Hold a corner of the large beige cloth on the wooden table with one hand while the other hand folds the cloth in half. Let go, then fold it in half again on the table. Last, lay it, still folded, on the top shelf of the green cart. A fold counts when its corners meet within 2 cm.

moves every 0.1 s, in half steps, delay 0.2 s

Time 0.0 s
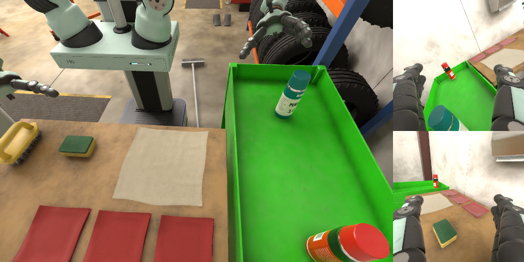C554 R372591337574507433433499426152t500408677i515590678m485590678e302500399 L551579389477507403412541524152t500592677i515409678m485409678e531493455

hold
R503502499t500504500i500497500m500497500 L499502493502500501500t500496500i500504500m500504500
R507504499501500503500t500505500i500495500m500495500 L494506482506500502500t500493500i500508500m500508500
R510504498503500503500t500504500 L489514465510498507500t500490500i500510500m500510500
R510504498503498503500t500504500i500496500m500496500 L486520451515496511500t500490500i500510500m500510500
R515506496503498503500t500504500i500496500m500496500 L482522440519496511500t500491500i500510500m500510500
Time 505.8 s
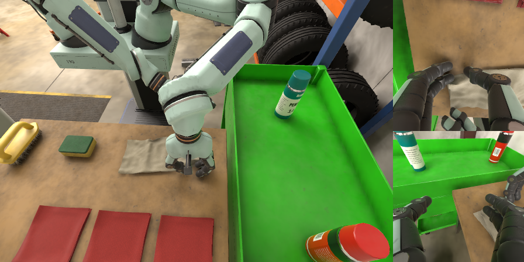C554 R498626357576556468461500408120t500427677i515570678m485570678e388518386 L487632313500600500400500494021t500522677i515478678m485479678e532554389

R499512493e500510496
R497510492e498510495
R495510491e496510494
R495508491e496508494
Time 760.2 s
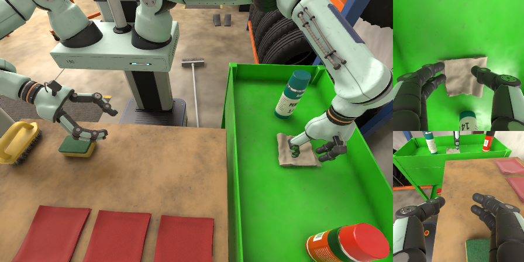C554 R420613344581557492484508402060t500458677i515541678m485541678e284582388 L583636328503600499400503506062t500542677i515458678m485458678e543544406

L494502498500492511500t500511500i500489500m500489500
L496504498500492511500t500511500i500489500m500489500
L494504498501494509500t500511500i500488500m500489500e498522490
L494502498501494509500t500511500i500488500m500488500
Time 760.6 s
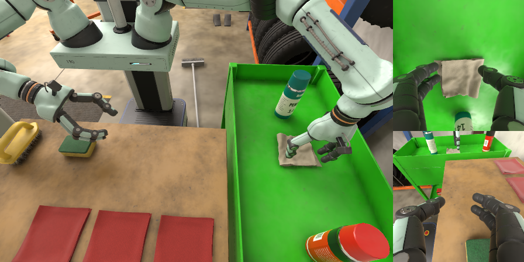C554 R420613344581557492484508402060t500458677i515541678m485541678e284582388 L582636327495600499400495500090t500558677i515445678m485444678e543549404

L496502498501494509500t500511500i500489500m500488500e497528492
L494502498501494509500t500511500i500489500m500489500
L496504498501494507500t500512500i500489500m500489500
Lt500511500i500489500m500489500
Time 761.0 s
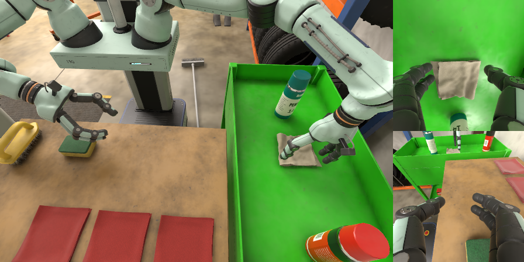C554 R420613344581557492484508402060t500458677i515541678m485541678e284582388 L581637326490599499401489497116t500570677i515432679m485431678e542554402

L498500499499500502500t500510500i500489500m500489500
Lt500510500i500490500m500490500
Lt500506500i500493499m500493499
Lt500504500m500497500
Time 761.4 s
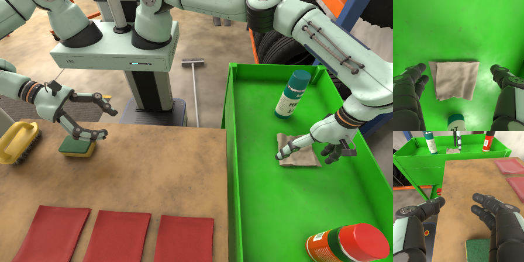C554 R420613344581557492484508402060t500458677i515541678m485541678e284582388 L580637326486599499401486494149t500586677i515415679m485415678e542557401

Lm500499500
Li500499500
hold
hold
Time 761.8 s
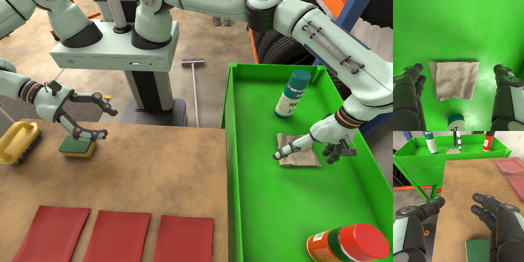C554 R420613344581557492484508402060t500458677i515541678m485541678e284582388 L580637326486599499401486494152t500592677i515410678m485410678e542557401

hold
L496512498e504520502
L494526498e504532500
L496530498
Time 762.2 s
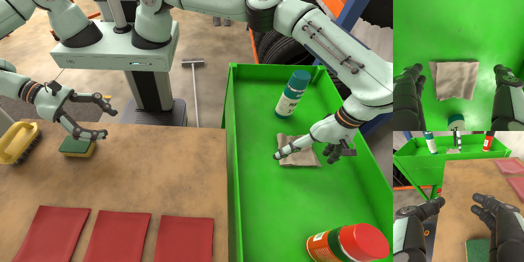C554 R420613344581557492484508402060t500458677i515541678m485541678e284582388 L580637326486599499401486494152t500592677i515409678m485410678e542557401

L500520500
L497508501
L496504500
L494500499
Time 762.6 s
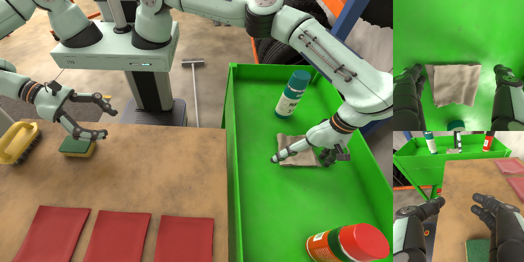C554 R420613344581557492484508402060t500458677i515541678m485541678e284582388 L579642326486599499401486494152t500592677i515409678m485410678e542561401

L494500499
hold
L498500499
hold
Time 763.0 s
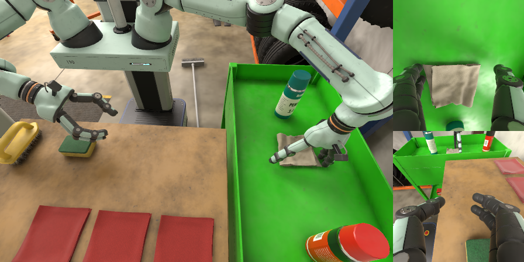C554 R420613344581557492484508402060t500458677i515541678m485541678e284582388 L578643326486599499401486494152t500592677i515409678m485409678e543561402

hold
L502500501t500496499i500504500m500504500
L504502500t500493499i500508500m500507500
L504502500t500491499i500510500m500510500
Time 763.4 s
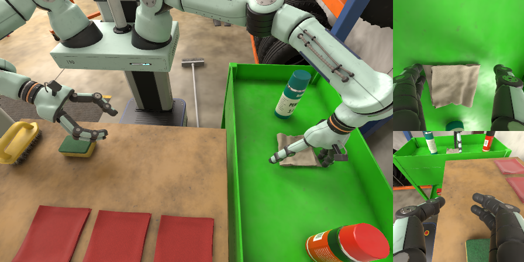C554 R420613344581557492484508402060t500458677i515541678m485541678e284582388 L578643326486599499401486494152t500592677i515409678m485409678e543561402

L504502500t500490500i500510500m500511500
L504502502t500490500i500510500m500511500
L504502502t500492500i500511500m500511500
L506502502t500494500i500511500m500511500
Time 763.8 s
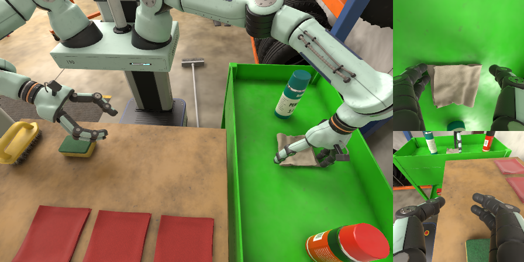C554 R420613344581557492484508402060t500458677i515541678m485541678e284582388 L579643326486599499401486494139t500581676i515420678m485419678e542562401

L506502501t500495500i500511500m500512500
L504502500t500494500i500511500m500512500
L504502500t500493500i500512500m500512500
L506502501t500492500i500512501m500511501
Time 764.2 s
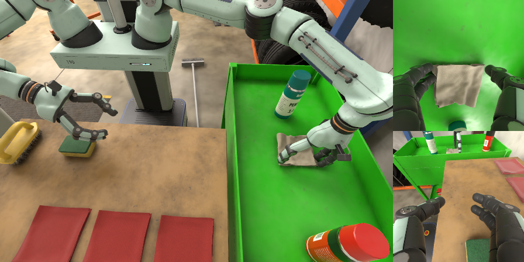C554 R420613344581557492484508402060t500458677i515541678m485541678e284582388 L580643326486599499401486494116t500572677i515433678m485433678e542562400

L506502501t500492500i500511501m500506501
L504502500t500492500i500505500m500505500
L504502500t500491500i500504500m500505500
Lt500491500
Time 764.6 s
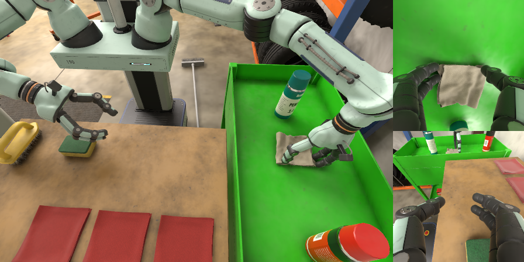C554 R420613344581557492484508402060t500458677i515541678m485541678e284582388 L582643326486599499401486494092t500561677i515448678m485446678e541563399

L504502502t500499500i500504500
L506502502t500488499i500515499m500514499
L506502501t500478497i500523497m500522497
L504502500t500479497i500519497
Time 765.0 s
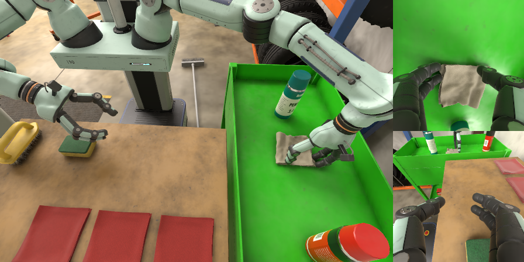C554 R420613344581557492484508402060t500458677i515541678m485541678e284582388 L583643326486599499401486494080t500554677i515452678m485451678e540564398

L504500500t500503501i500492501m500494501
L506500501t500514502i500482502m500484502
L504500500t500515502i500482502m500484502
hold
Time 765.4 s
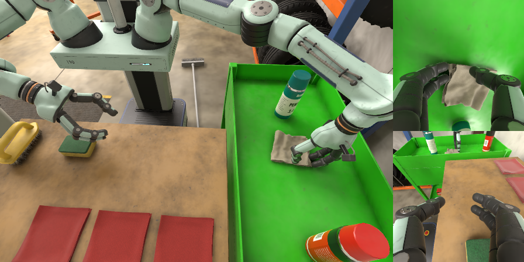C554 R420613344581557492484508402060t500458677i515541678m485541678e284582388 L584644326486599499401486494054t500540676i515464677m485463677e539565396

Li500494500m500494500
L500500500i500495500m500495500
Li500495500m500495500
hold
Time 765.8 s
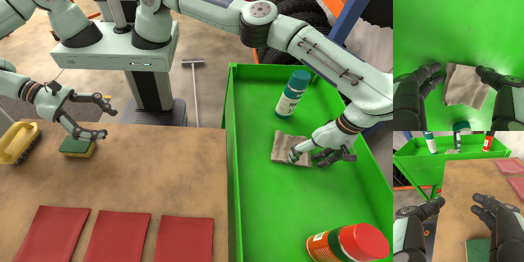C554 R420613344581557492484508402060t500458677i515541678m485541678e284582388 L584644326486599499401486494075t500550677i515453678m485453678e538566395

hold
Lm500498501
Lm500499501
L502496501i500500501
